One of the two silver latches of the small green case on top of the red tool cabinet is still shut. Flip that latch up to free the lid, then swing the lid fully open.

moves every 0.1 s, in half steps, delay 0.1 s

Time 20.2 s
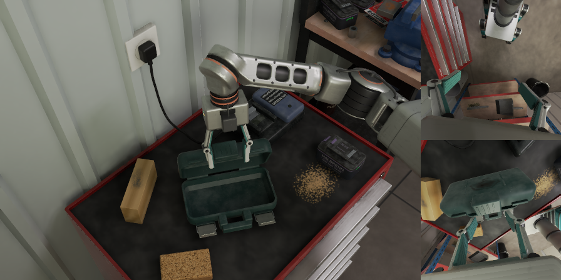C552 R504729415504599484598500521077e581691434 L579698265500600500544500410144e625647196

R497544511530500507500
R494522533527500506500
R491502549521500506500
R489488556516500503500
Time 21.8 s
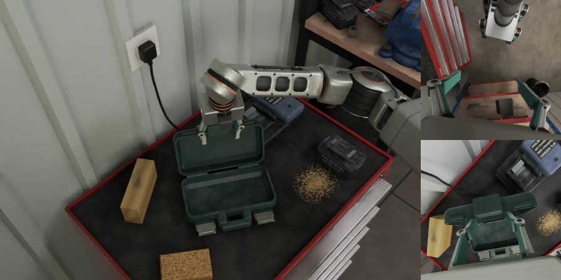C552 R499736440496598520598500521077e583692436 L578698265500600500544500410144e625647196

R503460484
R502458487
R502460487
R502460487
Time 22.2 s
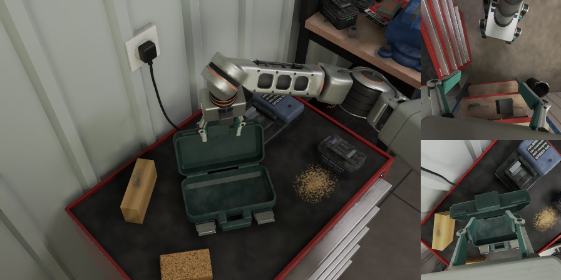C552 R499729437496598520598500521077e582691435 L578698265500600500544500410144e625647196

R503462484
R504460486
R502462487
R503462489
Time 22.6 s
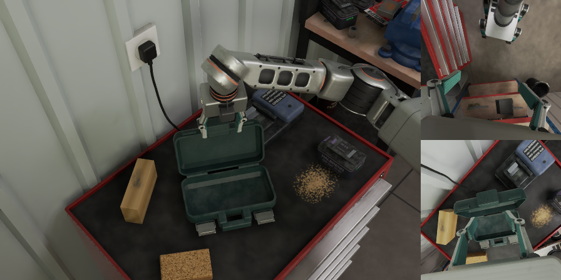C552 R500722435496598520598500521077e581688434 L578698265500600500544500410144e625647196

R503462489
R504458486
R503454484
R502460487
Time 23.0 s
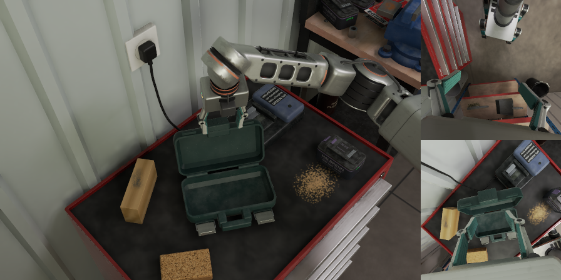C552 R500715433496598520598500521077e580683433 L578698265500600500544500410144e625647196

R501476491
hold
hold
R500500500
